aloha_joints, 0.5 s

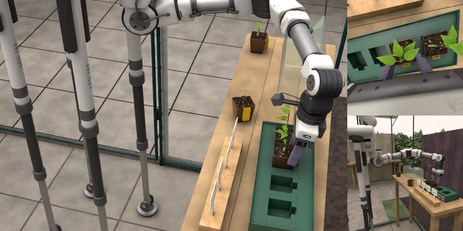R joints -23 102 99 82 68 87 111, 765 -184 85, -17 -3 -99, -22 97 1, 56. Torso joints 634. Base. Camera 891 -1147 958, -33 70 -63, 90 43 0
[-0.400, 1.774, 1.726, 1.428, 1.189, 1.515, 1.930, 0.51, 0.634, 0.000, 0.000, 0.000]

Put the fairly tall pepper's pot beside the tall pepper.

[-0.399, 1.757, 1.739, 1.431, 1.204, 1.498, 1.929, 0.60, 0.634, 0.000, 0.000, 0.000]
